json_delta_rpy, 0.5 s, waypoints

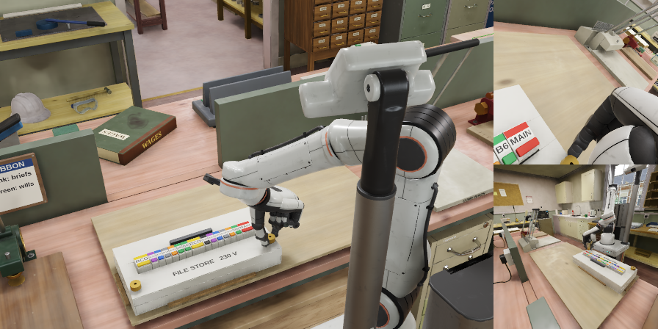R 433 55 107, 2 0 -100, 41 -91 1, 10, tips 21 43 177, 22 85 178, 9 64 90, -14 60 80, -31 59 72. Base. Camera -524 566 1009, 77 -36 -53, -44 -90 -3

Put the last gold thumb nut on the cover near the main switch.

{"arm": {"position": {"x": -0.2, "y": -0.3, "z": 3.3}, "rotation": {"roll": 0.1, "pitch": 0.6, "yaw": -11.9}, "grip": 0.00, "thumb": {"thumb_x": 2.8, "thumb_y": 13.0, "thumb_z": -4.0}, "index": {"index_x": 1.7, "index_y": -12.0, "index_z": -3.5}, "middle": {"middle_x": -0.1, "middle_y": 0.0, "middle_z": -0.2}, "ring": {"ring_x": -0.3, "ring_y": 0.4, "ring_z": -0.2}, "little": {"little_x": 1.1, "little_y": -0.8, "little_z": 0.7}}, "base": {"forward": -0.1, "left": -0.2, "turn_left": 0.0}}
